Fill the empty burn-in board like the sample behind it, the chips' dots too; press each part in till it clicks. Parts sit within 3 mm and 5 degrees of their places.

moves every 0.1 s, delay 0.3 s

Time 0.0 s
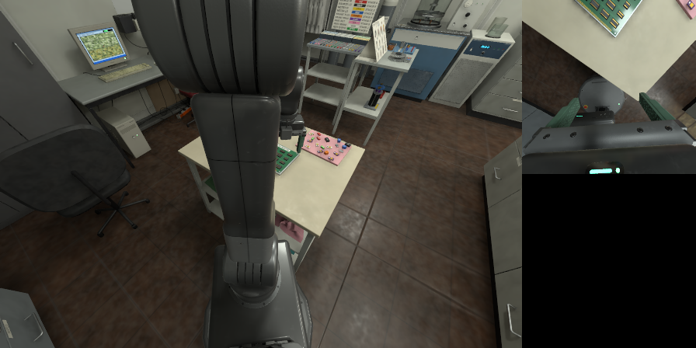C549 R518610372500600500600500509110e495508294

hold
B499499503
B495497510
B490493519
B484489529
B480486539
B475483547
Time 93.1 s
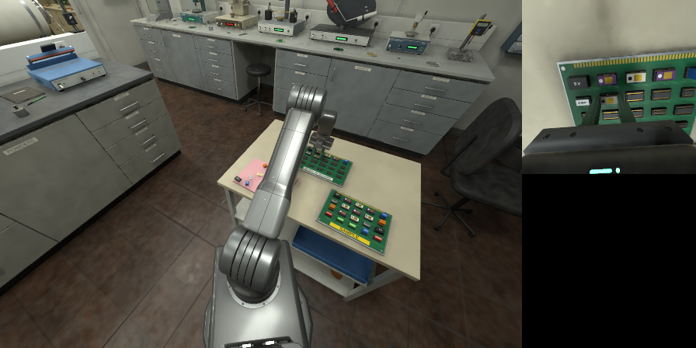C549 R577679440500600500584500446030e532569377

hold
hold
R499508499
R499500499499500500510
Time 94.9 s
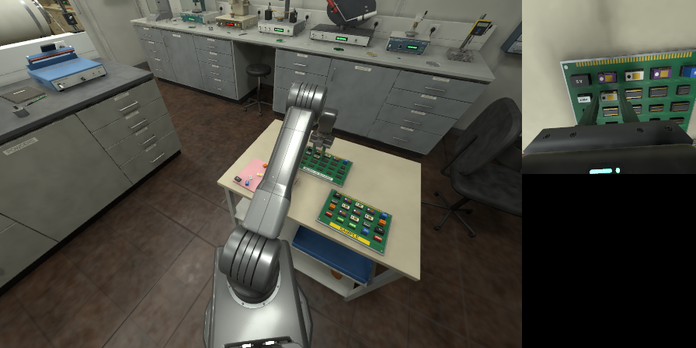C549 R576675440500600500584500446037e532566376

R451495479500523500500
R447498478500525500500
R447499478500526500500
R447500477500526500500
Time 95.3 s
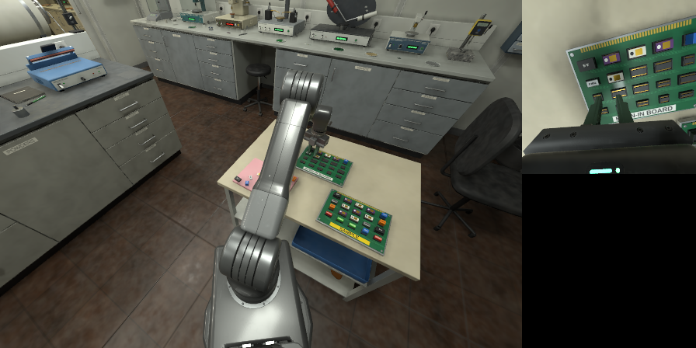C549 R566671435500600500573500431025e525557372

R447499477500526501500
R447499477500526501500
R447499478500526500500
R446499478500526500500
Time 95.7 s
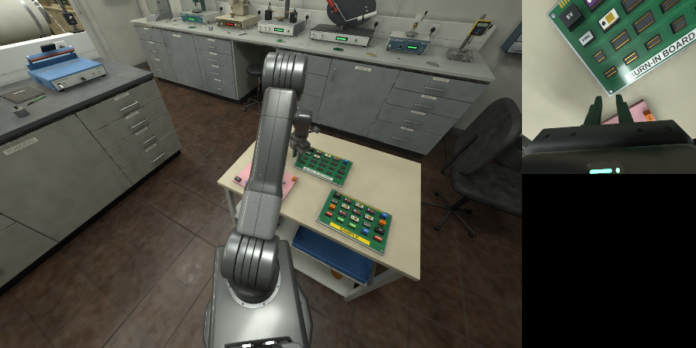C549 R543671426501600501542500409025e513546368

R448500478500526501500
R453501479500524501500
R459503482500520501500
R469505487500515500500
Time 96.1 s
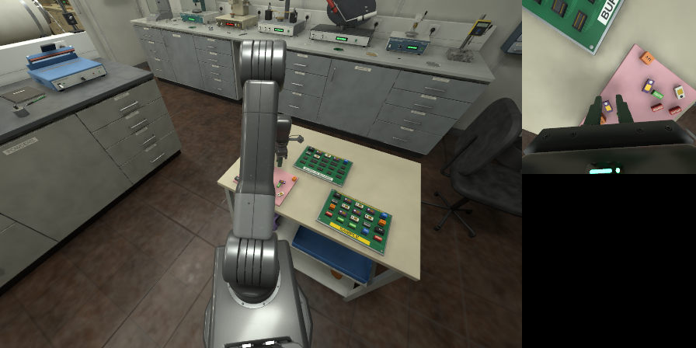C549 R520671417501600501504501400025e500539363

R480507491500511500500
R489507494500506501500
R494506497500503501500
hold
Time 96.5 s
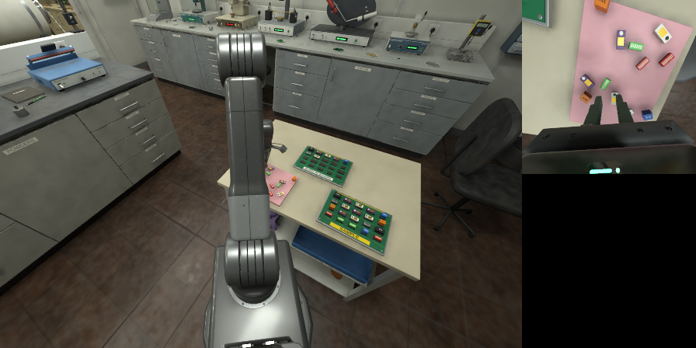C549 R503672409501600501474501403025e489536360

hold
hold
R500500499
R500500499
